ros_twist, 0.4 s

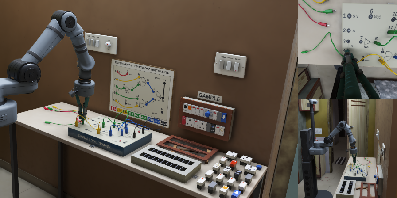R 546 -78 90, 8 10 -99, 66 -75 -3, 6. Base. Camera -688 -1132 682, 84 46 -28, 49 -87 7

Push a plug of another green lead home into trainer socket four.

twist: {linear: {x: 0.000, y: 0.000, z: 0.018}, angular: {x: 0.00, y: 0.00, z: 0.01}}
gripper: {position: 0.021}
cmd_vel: {linear: {x: 0.000, y: 0.000}, angular: {z: 0.000}}
